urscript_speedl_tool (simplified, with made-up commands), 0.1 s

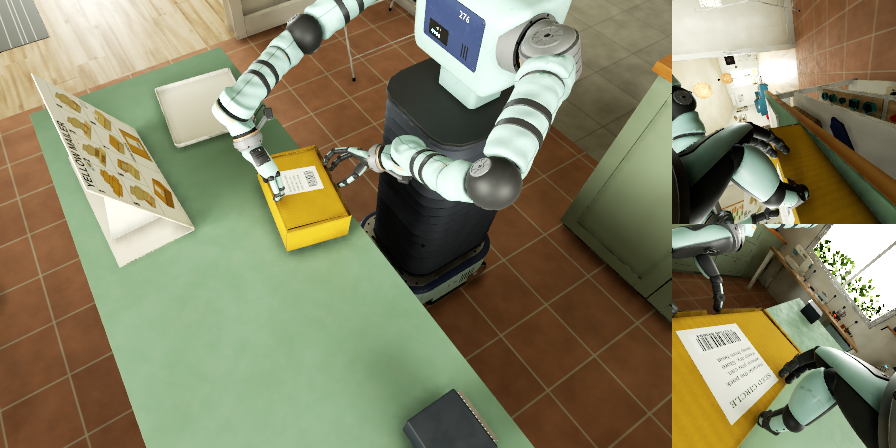R -159 853 687, 0 100 -1, 56 -1 -83, 48, tips 13 9 104, 18 70 106, 4 70 105. L -8 889 753, -73 62 -29, 40 4 -92, 50, tips 13 -11 104, 18 -68 105, -3 -78 104. Base. Camera 1775, -1 83 56, 100 1 0

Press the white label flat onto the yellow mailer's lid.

right: speedl(in_tool([0.000, 0.000, 0.000, 0.00, 0.00, 0.00]), a=5)
right: rq_move(101)
right: set_thumb([0.000, 0.000, 0.000])
right: set_index([0.000, 0.000, 0.000])
right: set_middle([0.000, 0.000, 0.000])
left: speedl(in_tool([-0.017, -0.001, -0.002, 0.00, 0.03, 0.02]), a=5)
left: rq_move(142)
left: set_thumb([0.000, 0.000, 0.000])
left: set_index([0.000, 0.000, 0.000])
left: set_middle([0.011, 0.005, -0.009])
set_base([0.000, 0.000, 0.00])
